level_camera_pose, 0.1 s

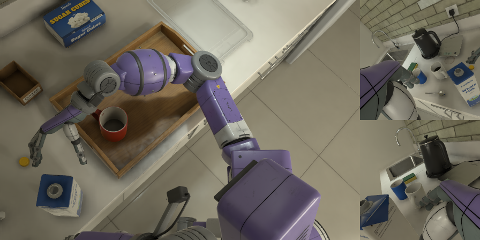R -155 805 197, 8 57 -82, -100 5 -6, 93, tips 14 -7 124, 21 101 126, 4 100 125, -13 101 122. L -29 600 2, 0 100 0, 100 0 0, 96, tips 15 12 123, 21 -106 124, 4 -106 125, -13 -107 122. Camera 1868, 16 92 37, 99 -17 0
R461701299508557418400505494093t500500500i500500500m500500500r500500500 L493650251500600500600500500096t500500500i500500500m500500500r500500500

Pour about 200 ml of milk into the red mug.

R462705294508557418400505494092i500499500
